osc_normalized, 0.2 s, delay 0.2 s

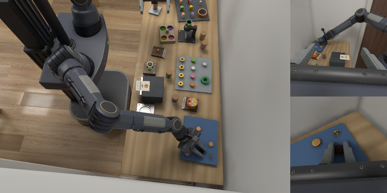R 688 -509 31, 70 -39 -60, -49 -87 0, 22. L 437 75 308, 6 -100 -7, -100 -6 -2, 110. Base. Camera 447 -652 1033, -4 38 -92, 100 6 -2

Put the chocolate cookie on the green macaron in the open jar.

[-0.006, 0.035, 0.186, 0.000, 0.000, 0.000, 0.67, 0.000, 0.000, 0.000, 0.000, 0.000, 0.000, -1.00, 0.000, 0.000, 0.000]
